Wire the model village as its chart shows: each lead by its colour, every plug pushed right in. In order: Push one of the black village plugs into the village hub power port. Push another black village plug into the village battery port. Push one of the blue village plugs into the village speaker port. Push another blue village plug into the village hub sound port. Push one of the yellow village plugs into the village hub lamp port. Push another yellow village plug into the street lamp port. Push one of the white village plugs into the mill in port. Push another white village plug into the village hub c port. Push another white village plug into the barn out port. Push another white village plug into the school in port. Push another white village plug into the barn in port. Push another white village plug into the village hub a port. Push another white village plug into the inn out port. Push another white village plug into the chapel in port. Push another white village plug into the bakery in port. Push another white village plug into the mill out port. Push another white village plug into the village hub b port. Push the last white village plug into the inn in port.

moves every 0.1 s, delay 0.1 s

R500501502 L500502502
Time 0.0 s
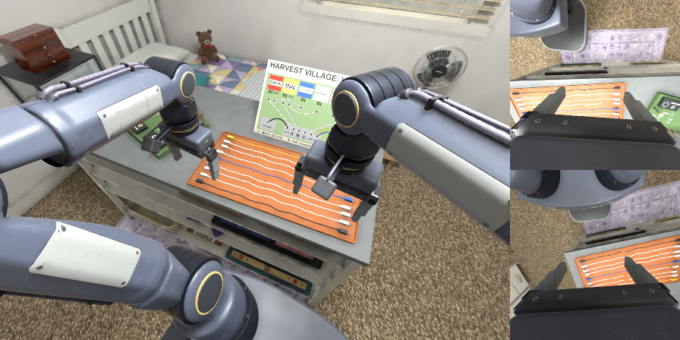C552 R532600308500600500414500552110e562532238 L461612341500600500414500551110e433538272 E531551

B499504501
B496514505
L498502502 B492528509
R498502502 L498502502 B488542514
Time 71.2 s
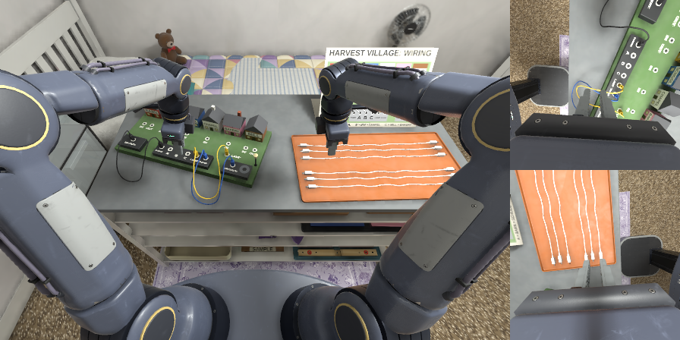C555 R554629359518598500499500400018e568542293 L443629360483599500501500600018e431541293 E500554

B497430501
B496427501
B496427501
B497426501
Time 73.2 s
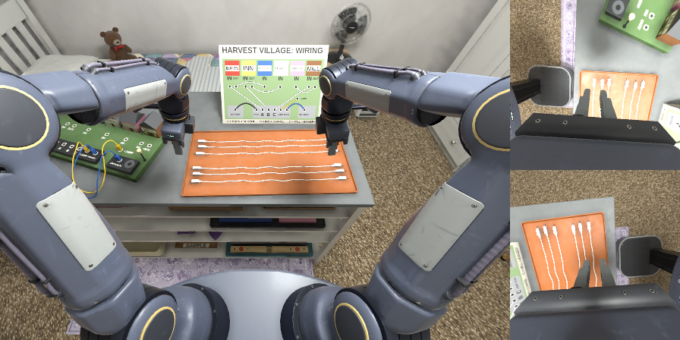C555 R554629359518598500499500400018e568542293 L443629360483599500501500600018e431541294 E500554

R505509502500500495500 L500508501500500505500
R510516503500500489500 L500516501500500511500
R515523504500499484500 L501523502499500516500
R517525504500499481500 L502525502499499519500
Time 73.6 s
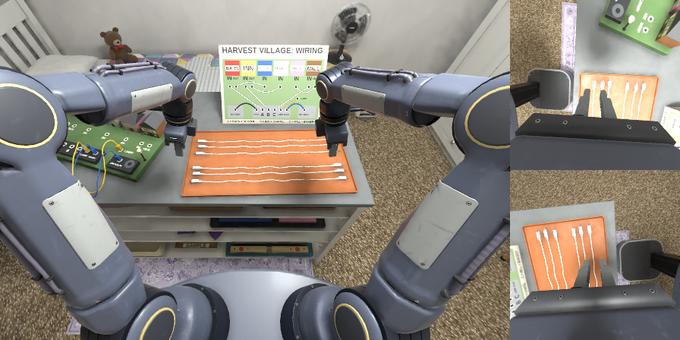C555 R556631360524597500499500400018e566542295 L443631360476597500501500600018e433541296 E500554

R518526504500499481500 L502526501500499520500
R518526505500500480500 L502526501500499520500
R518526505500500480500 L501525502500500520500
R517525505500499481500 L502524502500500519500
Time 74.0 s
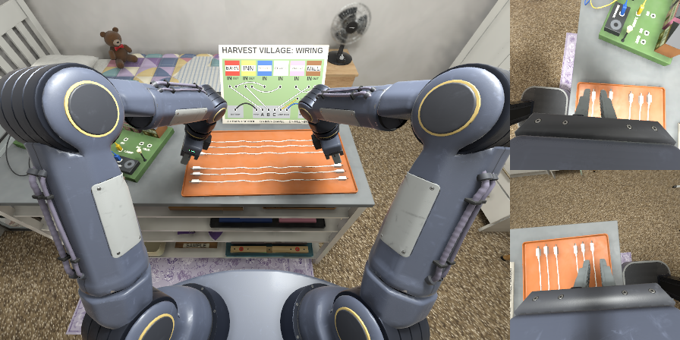C555 R563641361549587500500500400018e559546304 L444641360451587499499500600018e446546305 E500554

R517524504500499481500 L502524501500500519500
R517524504500499481500 L502524501500499519500
R516524504501499480500 L503525501500499520500
R515524504501499481500 L503525501499499519500
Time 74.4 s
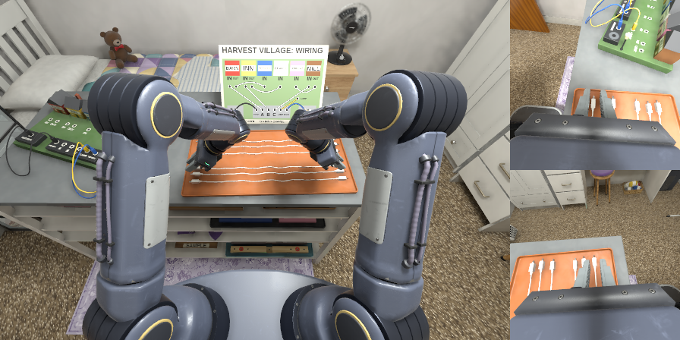C555 R570651362571571501501500400018e549554314 L445651360429571499499500600018e461555314 E500554

R512527504500499484500 L502527501499500516500
R509529503500500489500 L501529501500500511500
R505526502500500494500 L501526501500500506500
R502521501 L500521501
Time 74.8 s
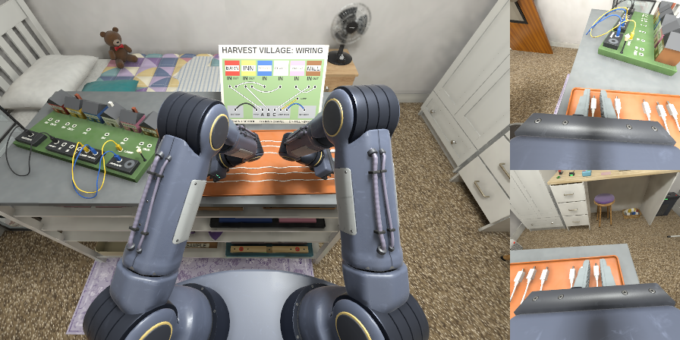C555 R575661363585553502502500400018e539566323 L445661360415553498498500600018e475568321 E500554

R500512501 L500512501
L500506501
hold
hold
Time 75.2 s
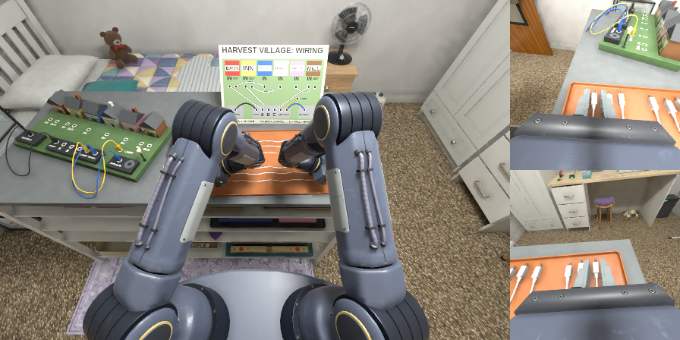C555 R576666363586551502502500400018e537570326 L446666360414551498498500600018e477573323 E500554

hold
R501504501 L500504501
R502507501 L500507501
R502509501 L500509501
R500510501 L500509501
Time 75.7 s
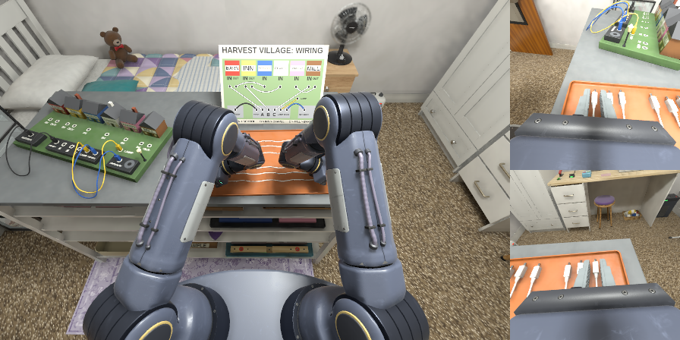C555 R576668363586552502502500400018e537571326 L446668360414551498498500600018e477574323 E500554

R500510501 L500510501
R500511501 L500511501
R500508501 L500508501
L500504501500500499500
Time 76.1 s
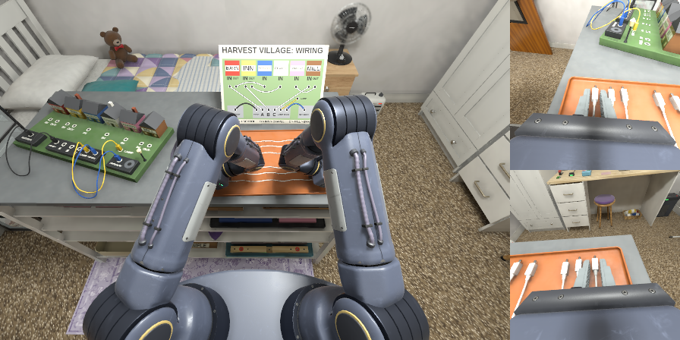C555 R576671363586551502502500400018e537573328 L446671360414551498498500600018e478576324 E500554

hold
hold
R500503501499500500482 L500502502500500500482
hold
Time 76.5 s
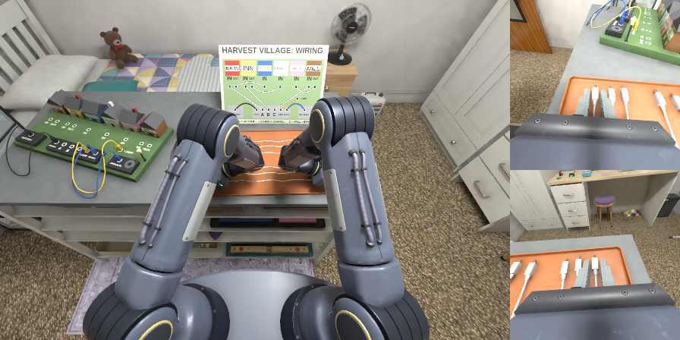C555 R576671363586551502502500400018e536574328 L446671360415552498498500600018e478576325 E500554

R500503501500500501500
hold
hold
hold
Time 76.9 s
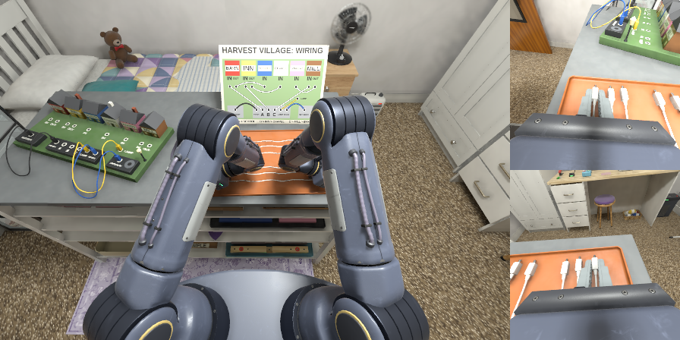C555 R576671363586551502502500400011e536574328 L446671361414552498498500600011e478576325 E500554

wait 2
R499493500 L501493501
R497483500 L502483500500500499500
R493476497500500505500 L501475497500500495500
R490475493499500510500 L499474494500500490500
R487475489499500515500 L498475492500500485500
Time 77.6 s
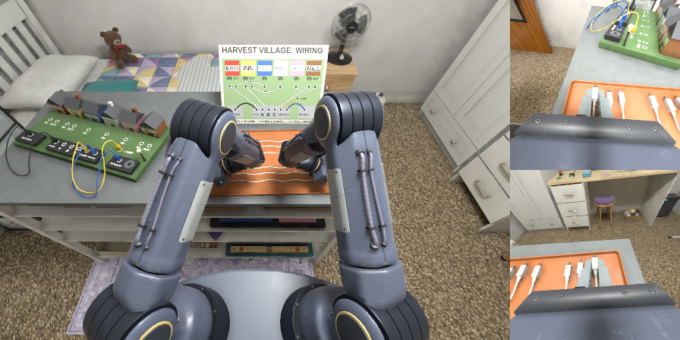C555 R575665363584554502502500400011e538568325 L446665360416554498498500600011e475570322 E500554

R485476487499501518500 L498477490500500482500
R484477486500501520500 L497478489500500481500
R484478486500501520500 L497478489500501481500
R483478486499501520500 L498477489500501480500
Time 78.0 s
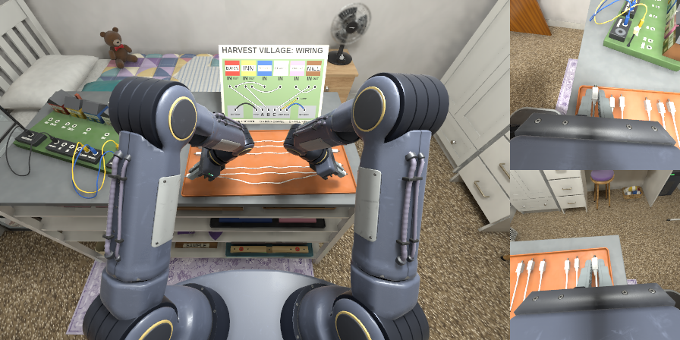C555 R569653357567575502502500400011e552550309 L445654355433574499498500600011e457551310 E500554

R483478486499501519500 L498477488500500480500
R483477487499501520500 L498477488500500481500
R483477487499501520500 L498477489500500481500
R483476486499501520500 L498476489500500481500
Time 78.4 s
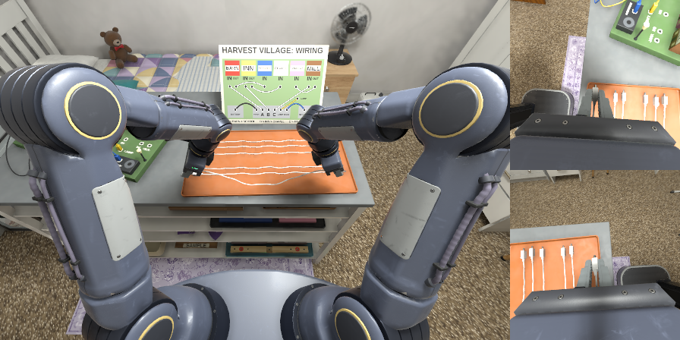C555 R562645351547588501501500400011e561543299 L445645350453588500499500600011e444543300 E500554

R483477486499501519500 L498477490500501481500
R486481489499501515500 L499481491499501484500
R490487493499500511500 L499487494499500489500
R495494498500500507500 L500493498500500494500
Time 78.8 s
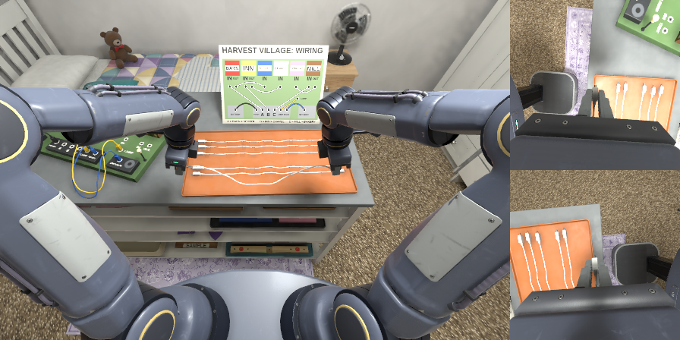C555 R555634345521598500500500400011e570538285 L444634346479598500500500600011e429537285 E500554

R499499500 L500499500500500498500
hold
hold
L500501502
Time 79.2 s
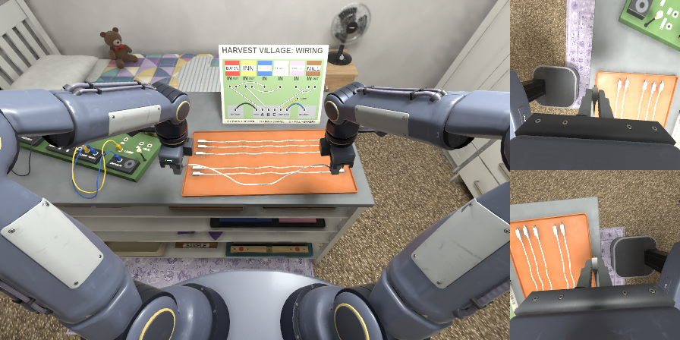C555 R554633345517599500500500400011e571538283 L444633345483598500500500600011e428537284 E500554

hold
hold
hold
B500502500
B500507500
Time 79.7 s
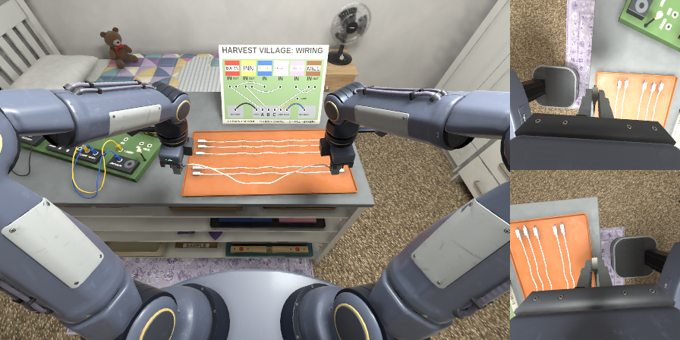C555 R554633345517599500500500400011e571538283 L444633345482598500500500600011e428537284 E500554

B501516500
B501525500
L498502501 B502534499
B502541499
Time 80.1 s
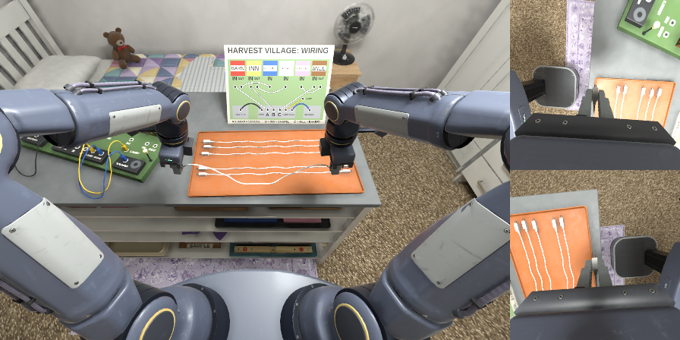C555 R554633345517599500500500400011e572538283 L444633345482598500500500600011e430537284 E500554

B503549499
B503556500
B503561499
B503565499
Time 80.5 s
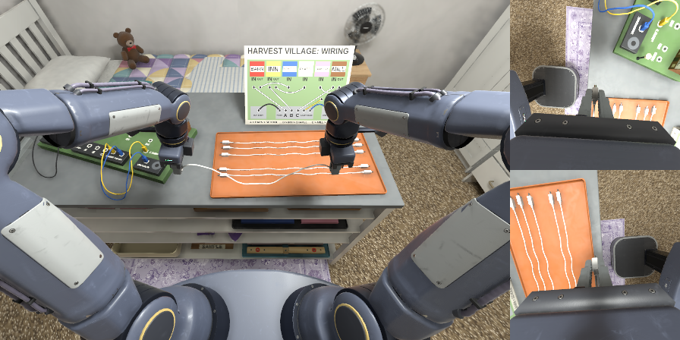C555 R554633345517599500500500400011e574538283 L444633345482598500500500600011e431537284 E500554

B503569499
B503574499
B504575499
B504574499
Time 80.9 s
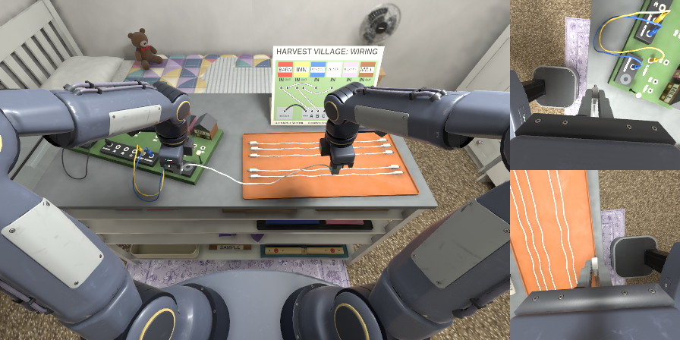C555 R555633345517599500500500400011e575538283 L444633345483598500500500600011e432537284 E500554

B504575499
B503573499
B503570499
B503566499
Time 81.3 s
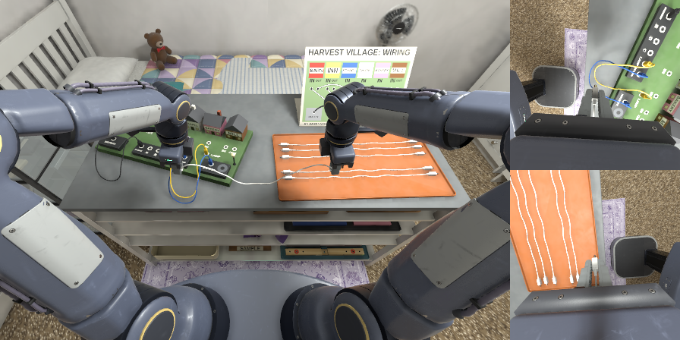C555 R555633345517599500500500400011e574538283 L444633345483598500500500600011e432537284 E500554

B503562499
B503556500
B503550500
B502545499
